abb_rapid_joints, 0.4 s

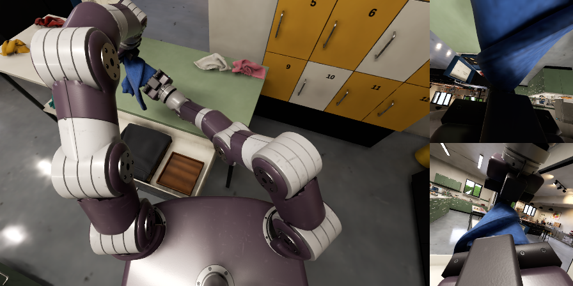R joints -37 42 74 4 160 55 168, 570 271 522, 54 76 37, 60 -65 47, 13. L joints 3 26 12 75 -43 48 -103, 603 328 538, 38 53 -76, -82 57 -1, 8. Torso joints 784. Base. Head 0 60. Camera 10 2 969, 50 0 -87, 0 -100 0
T_ROB_R: MoveAbsJ [-36.7,42.1,74.3,4.2,159.5,54.9,168.4], vmax, fine, tool0;
T_ROB_R: g_MoveTo 13.3;
T_ROB_L: MoveAbsJ [2.5,25.7,11.9,75.2,-43.4,48.3,-102.7], vmax, fine, tool0;
T_ROB_L: g_MoveTo 8.0;
Set_torso [783.5];
Set_base [0.0,0.0,0.0];
Set_head [-0.1,60.0];

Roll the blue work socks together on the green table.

T_ROB_R: MoveAbsJ [-36.6,42.3,74.2,4.1,159.4,55.0,168.5], vmax, fine, tool0;
T_ROB_L: g_MoveTo 6.0;
Set_base [0.2,0.0,0.0];
